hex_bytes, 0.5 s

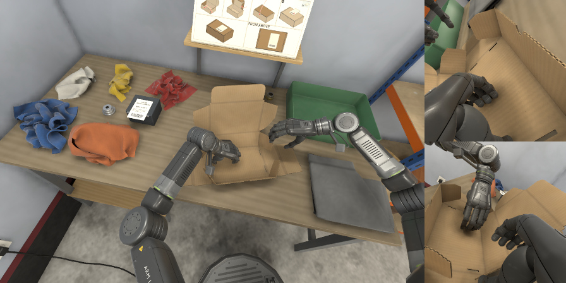R 302 616 417, -38 93 0, -91 -37 18, 57, tips 15 10 124, 21 83 125, 4 83 125, -12 83 122, -28 85 109. L 96 716 380, -3 99 12, -99 -1 -14, 63, tips 15 -8 124, 21 -86 124, 4 -85 125, -13 -86 122, -27 -88 109. Base. Camera 734, 5 83 55, 100 -6 0

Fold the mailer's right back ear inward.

7E888A86E75E8C44816738008008008008008008008008008008008008008008007FB80180480080080053380080080080980980E800800800800800800800800800800800800
